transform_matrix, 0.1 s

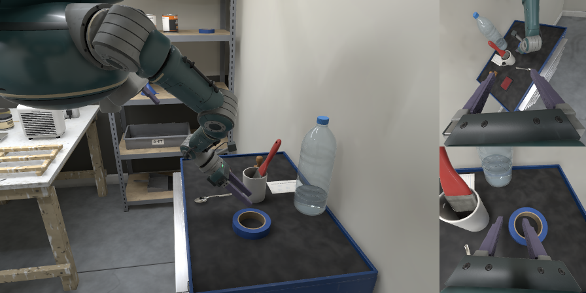R 345 -262 71, 37 -61 -70, -85 -52 1, 43. L 321 31 350, 19 -71 -68, -94 8 -34, 80. Camera -323 -647 600, 73 54 -42, 59 -80 1
right matrix: 0.374 -0.851 0.368 0.345 -0.597 -0.525 -0.607 -0.262 0.710 0.007 -0.704 0.071; gripper: 0.043
left matrix: -0.299 -0.936 0.188 0.321 -0.698 0.080 -0.711 0.031 0.651 -0.344 -0.677 0.350; gripper: 0.080

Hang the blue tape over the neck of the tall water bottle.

right matrix: 0.369 -0.852 0.371 0.348 -0.602 -0.523 -0.604 -0.267 0.709 -0.001 -0.706 0.060
left matrix: -0.299 -0.936 0.188 0.321 -0.698 0.080 -0.712 0.031 0.651 -0.344 -0.677 0.350
